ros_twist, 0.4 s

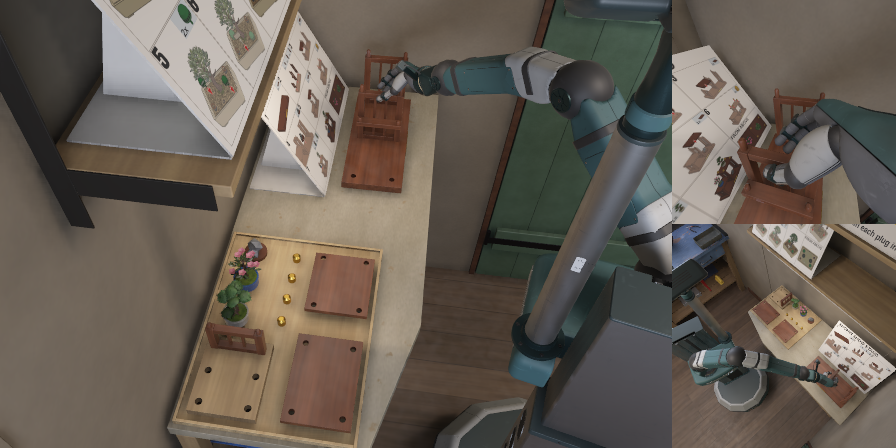R 499 639 1037, -14 66 -74, 98 18 -3, 29, tips 16 25 125, 22 69 125, 4 68 125. Base. Camera -675 302 2010, 59 23 -77, 36 -93 0

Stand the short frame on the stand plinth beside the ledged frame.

twist: {linear: {x: -0.001, y: -0.012, z: 0.063}, angular: {x: 0.00, y: -0.02, z: -0.01}}
gripper: {position: 0.029}
thumb: {thumb_x: 0.000, thumb_y: 0.000, thumb_z: 0.000}
index: {index_x: 0.000, index_y: 0.000, index_z: 0.000}
middle: {middle_x: 0.000, middle_y: 0.000, middle_z: 0.000}
cmd_vel: {linear: {x: 0.000, y: 0.000}, angular: {z: 0.000}}
